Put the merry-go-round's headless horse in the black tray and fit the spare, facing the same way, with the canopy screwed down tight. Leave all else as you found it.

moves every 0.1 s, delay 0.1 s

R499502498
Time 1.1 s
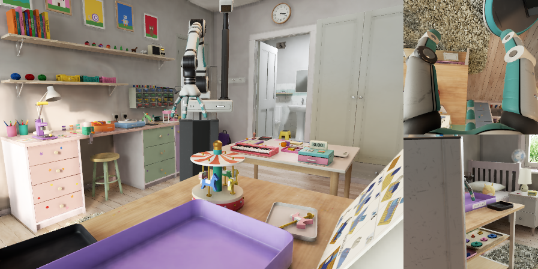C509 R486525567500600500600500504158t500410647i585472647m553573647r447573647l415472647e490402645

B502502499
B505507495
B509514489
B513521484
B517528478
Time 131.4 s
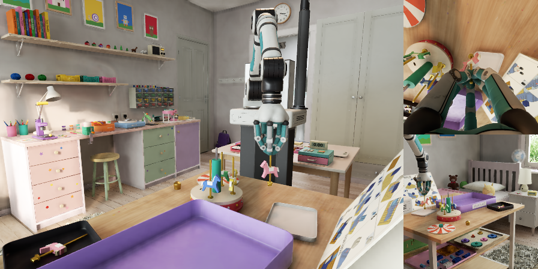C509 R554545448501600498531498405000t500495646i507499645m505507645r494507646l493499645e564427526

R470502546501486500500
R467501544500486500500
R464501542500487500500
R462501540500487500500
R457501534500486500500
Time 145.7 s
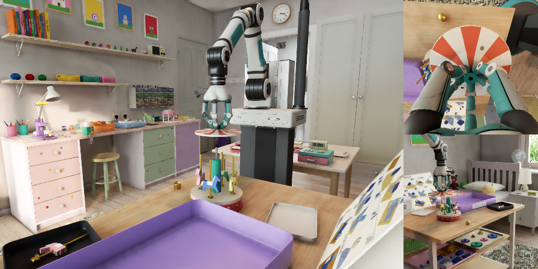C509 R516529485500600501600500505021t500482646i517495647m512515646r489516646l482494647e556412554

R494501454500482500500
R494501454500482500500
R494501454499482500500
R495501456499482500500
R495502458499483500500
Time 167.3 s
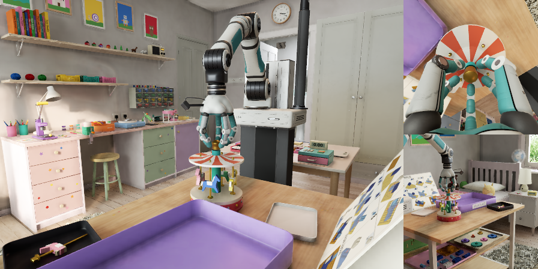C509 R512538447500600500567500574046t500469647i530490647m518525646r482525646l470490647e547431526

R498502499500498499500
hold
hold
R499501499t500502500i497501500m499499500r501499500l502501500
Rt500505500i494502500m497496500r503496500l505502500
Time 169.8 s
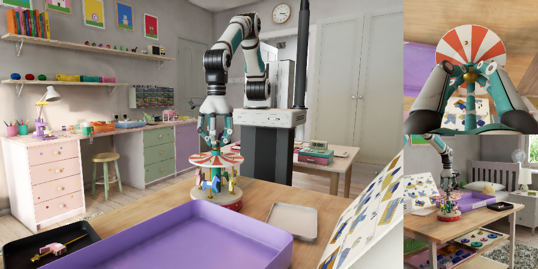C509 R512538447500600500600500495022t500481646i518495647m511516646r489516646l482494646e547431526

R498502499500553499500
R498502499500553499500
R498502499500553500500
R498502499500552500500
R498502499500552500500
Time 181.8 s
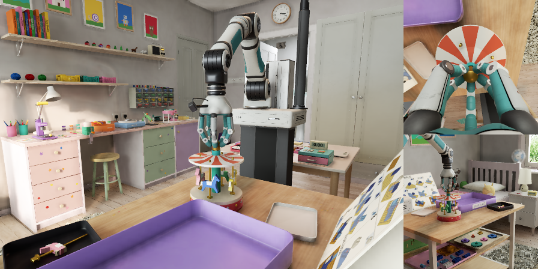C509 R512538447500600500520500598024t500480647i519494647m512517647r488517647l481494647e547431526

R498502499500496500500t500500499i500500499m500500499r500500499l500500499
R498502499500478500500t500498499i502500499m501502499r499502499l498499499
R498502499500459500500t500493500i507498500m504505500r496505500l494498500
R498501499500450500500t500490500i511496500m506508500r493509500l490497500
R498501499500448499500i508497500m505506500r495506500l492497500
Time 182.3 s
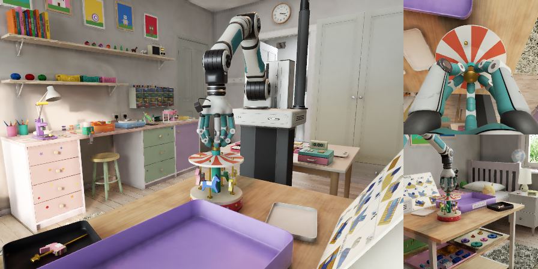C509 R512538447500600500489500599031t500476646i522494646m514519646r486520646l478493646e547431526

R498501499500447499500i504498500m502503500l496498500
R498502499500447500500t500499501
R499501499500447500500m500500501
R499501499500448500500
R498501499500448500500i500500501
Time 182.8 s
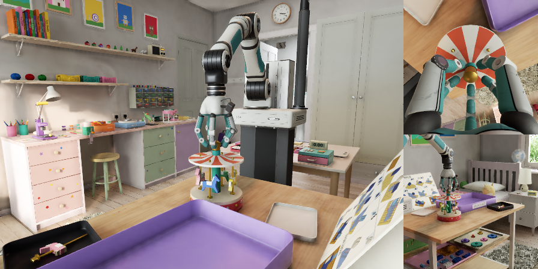C509 R512538447500600500411500547046t500469647i530490646m518525646r481526646l471490646e547431526

R498502499500447500500
R498501499500447500500
R498501499500448500500
R498501499500448500500
R498502499500447500500
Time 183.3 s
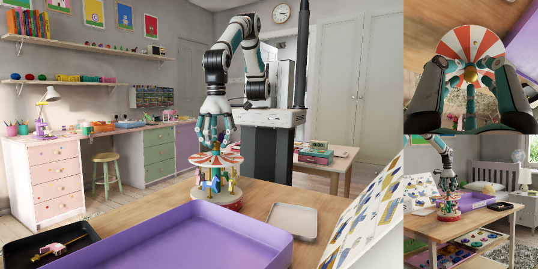C509 R512538447500600500412500453046t500469647i530490647m518525647r481526646l471490646e547431526

R499502499500447500500
R499501499501448500500
R498501499501448500500
R498501498500447500500
R498502499500447499500
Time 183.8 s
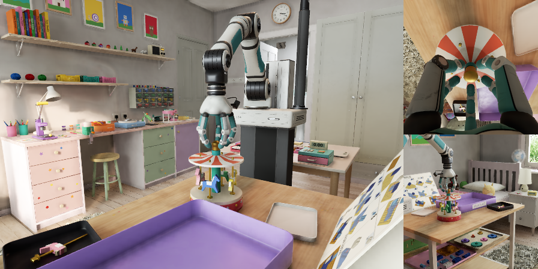C509 R512538447500600500489500401046t500469647i530490647m518525647r481526646l471490646e547431526

R499501499500448500500
R498502499500448500500
R499501499500447500500
R498501499500447500500
R498501499500448500500
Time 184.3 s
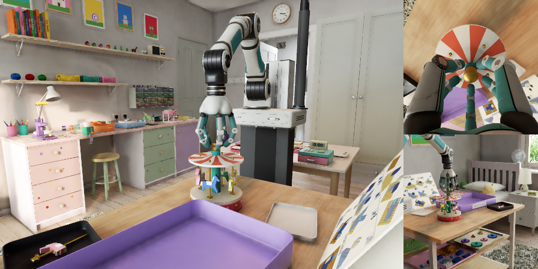C509 R512538447500600500576500435046t500469647i530490647m518525647r481526646l471490646e547431526

R498502499500448500500
R499502499500447500500
R499501499500447500500
R498501499500448500500
R498501499500448500500
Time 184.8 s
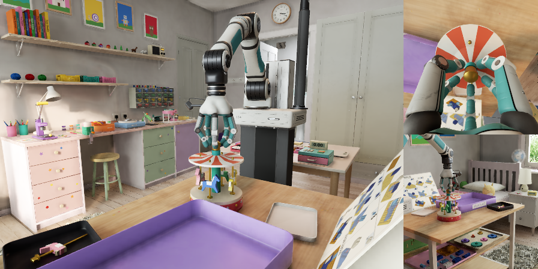C509 R512538447500600500596500527046t500469647i530490647m518525647r481526646l471490646e547431526

R498502499500451500500
R498501499500469500500
R498501499500488500500
hold
hold
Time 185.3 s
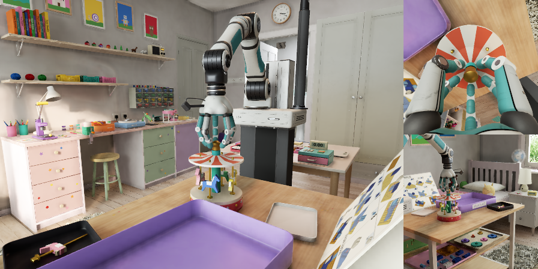C509 R512538447500600500559500581046t500469647i530490647m518525647r481526646l471490646e547431526

R499502499t500502500i498501500m499498500r500499501
Rt500506500i494502500m497495500r502497501l503501501
Rm497495500r503496500
R498501499t500506500i494502500m496495500r504495500l504502501
Rt500506500i494502500m496495500r504495500l505502500
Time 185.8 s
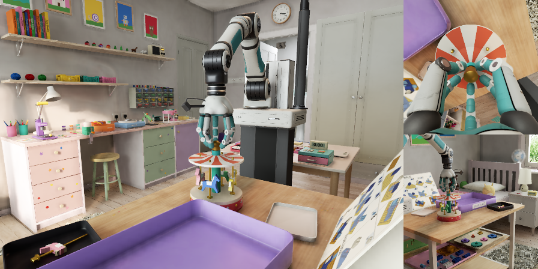C509 R512538447500600500559500581037t500474647i525492647m516521647r483523647l473491647e547431526

Rt500506500i494502500m496495500r503495500l506502500
Rt500506499i494502499m496495499r504495499l506502499
Rt500501499i494502499m499499499r504495499l506502499
Ri499500499r501499499l506502499
Rt500508497i490503495m493491495r506492496l509503496
Rt500521489i473509482m483476483r516478484l525508484
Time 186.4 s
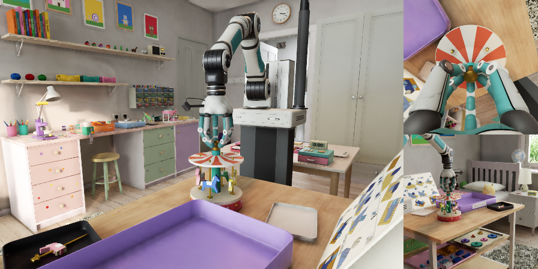C509 R512538447500600500559500581027t500479647i520494648m513518647r487518647l480493647e547431526

Rt500526484i466511474m479471475r520472476l531510476
Ri467511475
R499502499t500524485i468510476m480472476
R499502499500504499500r520474477l530510478
R499503499500522499500
R498503499500541500500
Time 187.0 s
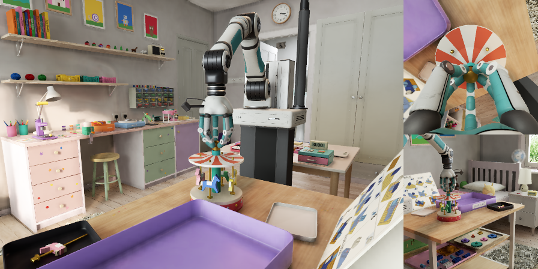C509 R512538447500600500561500579023t500481646i518494646m512516647r488516646l481494646e547431526

R498503499500550500500t500525484i466511474m478471474r520472475l532510476
R498503499500553500500t500528481i463512469m476468469r522469470l535511471
R498503499500553499500t500530478i460513464m474466464r524467466l538512467
R498503499500553499500t500531476i459513462m474465462r525466463l539512464
R498503498500553500500t500531477
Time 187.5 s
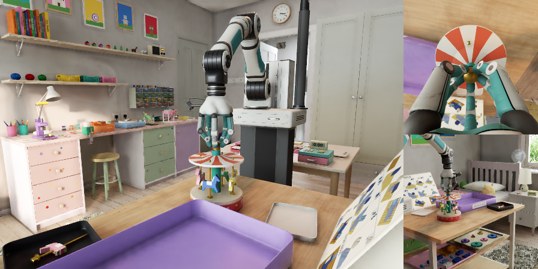C509 R512538447500600500600500505022t500482646i518494646m512515646r488516646l482494646e547431526

R498502498501553500500l539512465
R498502498500553500500
R498502499500553500500
R499502499500553500500
R498502499500553500500
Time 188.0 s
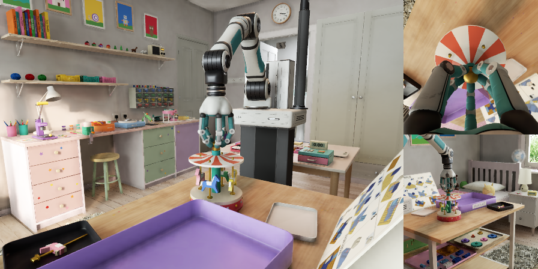C509 R512538447500600500560500420022t500482646i517494646m512515646r488516646l482494646e547431526

R498502499500552500500
R498502499500552500500
R498502499500553500500
R498502499500553500500
R498502500500553500500
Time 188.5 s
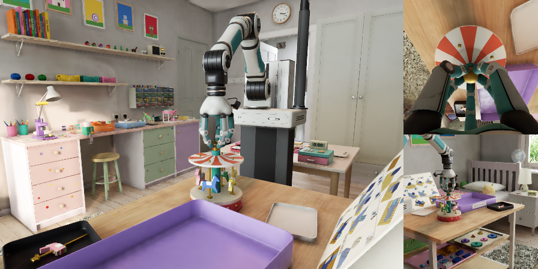C509 R512539447500600500467500406022t500482646i518494646m512515646r488516646l482494646e547431526

R498502500501553500500
R498502499501552499500
R498502499500552500500
R498502499500553500500
R499502499500553500500i459514462m473466462
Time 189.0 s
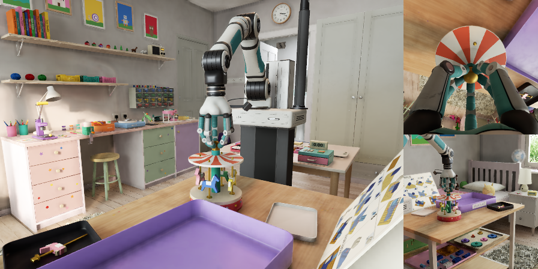C509 R512539447500600500403500474022t500482646i518494646m512515646r488516646l482494646e546431526

R499502499500553500500
R499502499500552500500
R498503499500552499500
R498503499500553499500
R499502499501553500500
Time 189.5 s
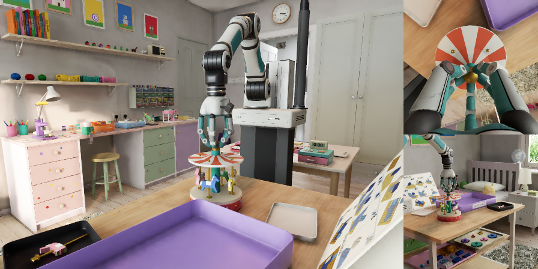C509 R512539447500600500424500565022t500482646i518495646m512515646r488516646l482494646e547431526

R499503499501553500500
R499503499500553500500
R499502499500549499500
R499502499500531499500
Ri459513463m473465462r526466463
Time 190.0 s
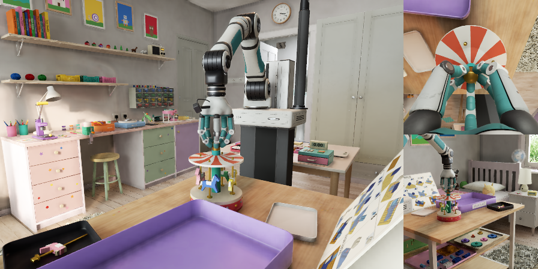C509 R512539447500600500510500599022t500482646i518495646m512516646r488516646l482494646e546431526

hold
R498502499500500500500
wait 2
Rt500524485i467511474m477472474r522472475l532510476
R498501499t500509495i487504493m491489493r508489493l512504493
Rt500499500i500500501m500499500r500499500l501500500
Ri501500500m501500500r500500499l500500499
Rt500500499m500500499r500500499l500500499
R498502499500496500500t500500499i500500499m500500499r500500499l500500499
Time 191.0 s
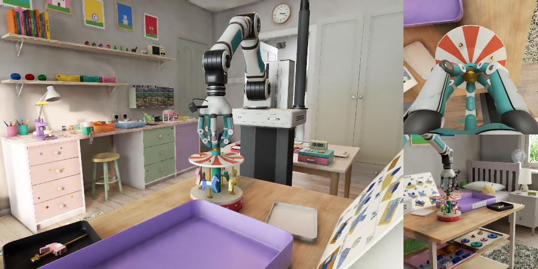C509 R512538447500600500520500598026t500480646i519494647m513517647r487518647l480493647e547431526

R498501499500479500500t500498499i502499499m501502499r499502499l498500499
R499501499500460500500t500493500i507497500m504506500r497505500l494498500
R499501499500451499500t500489500i511496499m506508500r494509500l490497500
R498501499500449499500t500492501i508497500m504506500r496506501l493497501
R498501499500449500500r498503501l497499501
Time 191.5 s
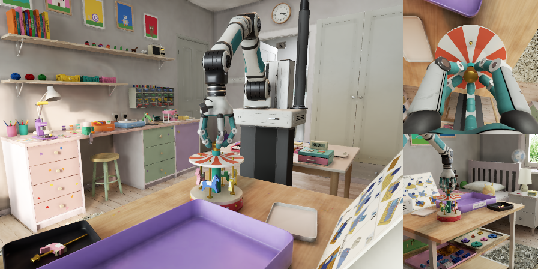C509 R512539447500600500472500596039t500473646i525492646m516522646r484522646l474492646e547431526

R498502499500449500500
R499501499500449500500
R498501499500449499500
R498501498500449499500
R498502498500449500500
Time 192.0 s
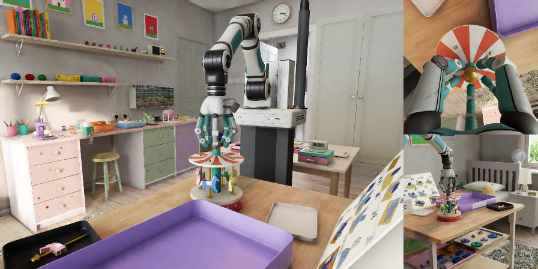C509 R512538447500600500406500533046t500469647i529490646m518525646r481526647l471491647e547431526

R499502499500449500500
R499501499500449500500
R498501499500449500500
R498501499500449499500
R498502499500449499500
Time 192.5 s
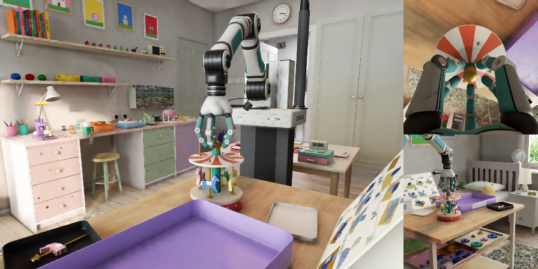C509 R512538447500600500418500443046t500469647i529490646m518525646r481526647l471491647e547431526

R498502499500449500500
R498502499500448500500
R499501499500448500500
R498501499500449500500
R498501499500449500500
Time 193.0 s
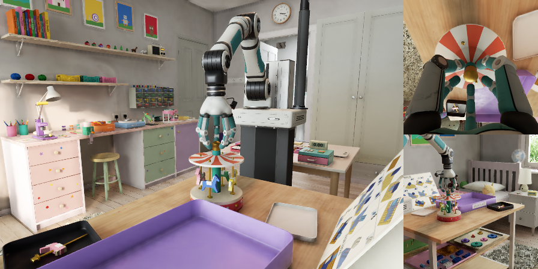C509 R512539447500600500499500400046t500469647i529490646m518525646r481526647l471491647e547431526

R498501499500449500500
R499501499500449500500
R499501499500449500500
R498502499500453500500
R498502499500470500500
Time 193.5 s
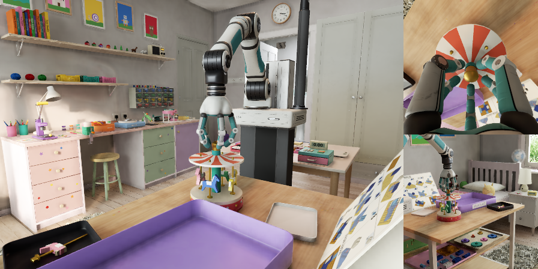C509 R512538447500600500581500441046t500469647i529490646m518525646r481526647l471491647e547431526

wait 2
R498501499500500500500
hold
Rt500502500i499500501m500499501r501498500l502500500
Rt500505500i496501501m498497501r503495500l505502500
Rt500505500m497496500r503495500
